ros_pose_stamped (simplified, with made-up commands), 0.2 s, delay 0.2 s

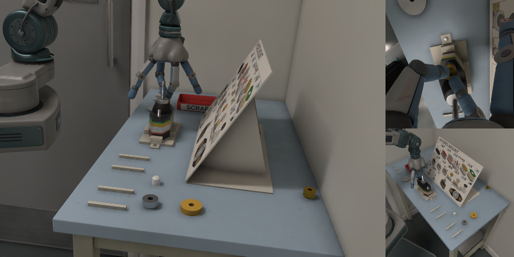R 467 28 106, -1 0 -100, 17 -99 0, 5, tips 0 -13 156, 105 0 153, 0 11 156, -102 0 153. Base. Camera 188 -1010 430, 31 88 -37, 95 -31 7
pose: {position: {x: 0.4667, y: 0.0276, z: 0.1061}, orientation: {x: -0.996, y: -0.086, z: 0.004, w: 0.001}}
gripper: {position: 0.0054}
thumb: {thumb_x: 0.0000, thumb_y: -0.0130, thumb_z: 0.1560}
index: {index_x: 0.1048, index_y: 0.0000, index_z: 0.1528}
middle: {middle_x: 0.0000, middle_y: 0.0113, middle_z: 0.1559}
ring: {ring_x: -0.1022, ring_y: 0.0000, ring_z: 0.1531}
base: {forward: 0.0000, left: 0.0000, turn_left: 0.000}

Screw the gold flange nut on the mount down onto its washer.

pose: {position: {x: 0.4679, y: 0.0285, z: 0.1060}, orientation: {x: -0.992, y: -0.127, z: 0.003, w: 0.002}}
gripper: {position: 0.0179}
thumb: {thumb_x: 0.0000, thumb_y: -0.0195, thumb_z: 0.1574}
index: {index_x: 0.1230, index_y: 0.0000, index_z: 0.1388}
middle: {middle_x: 0.0000, middle_y: 0.0190, middle_z: 0.1574}
ring: {ring_x: -0.1199, ring_y: 0.0000, ring_z: 0.1415}
base: {forward: -0.0001, left: 0.0000, turn_left: 0.000}
